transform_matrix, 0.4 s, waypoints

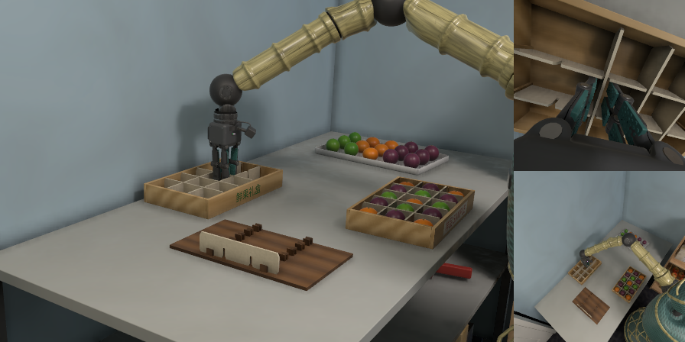R 910 -239 828, 0 0 -100, 22 97 0, 20. Base. Camera 255 1309 1321, 33 -90 -28, -94 -35 3
matrix: -0.975 0.223 -0.005 0.910 0.223 0.975 0.001 -0.239 0.005 0.000 -1.000 0.828; gripper: 0.020
base: 0.000 0.000 0.000

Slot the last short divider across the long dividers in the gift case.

matrix: -0.975 0.224 -0.002 0.902 0.224 0.975 0.001 -0.223 0.003 0.001 -1.000 0.880
